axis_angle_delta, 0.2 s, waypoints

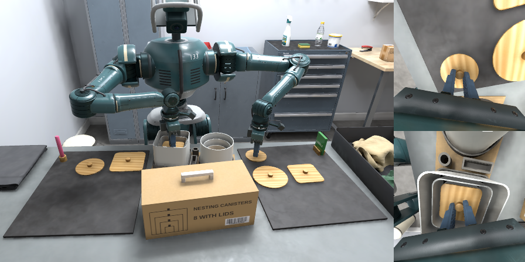R 288 -61 87, 0 0 -100, 99 10 0, 18. L 332 294 34, 0 0 -100, 86 -50 0, 18. Base. Camera 1248 -148 696, -85 17 -49, 19 98 0

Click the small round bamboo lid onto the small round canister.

right position: 0.0 0.0 0.1; rotation: -0.82 -0.57 0.00 0.5; gripper: 3.3
left position: 0.0 0.0 1.0; gripper: 0.9
base: 0.0 0.0 0.0
